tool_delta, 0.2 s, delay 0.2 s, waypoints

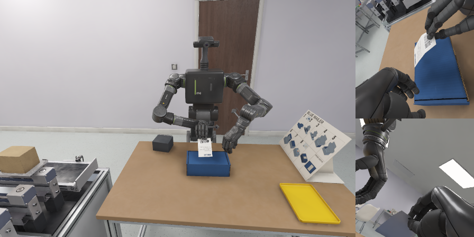R 144 542 1017, -9 40 -91, -4 -91 -40, 0, tips 14 41 124, 21 53 125, 4 54 125, -12 52 121, -28 51 109. L 278 568 947, 11 99 10, 92 -14 36, 30, tips 15 -24 124, 21 -69 125, 4 -69 126, -13 -70 122, -27 -72 109. Base. Camera 727, -1 37 93, 100 3 0

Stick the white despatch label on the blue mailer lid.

R500480503500500500500t499505498i500496498m500498499r500499501l500501500 L511473496500500500501t500500500m500500500r500501500l500501500 B501500500
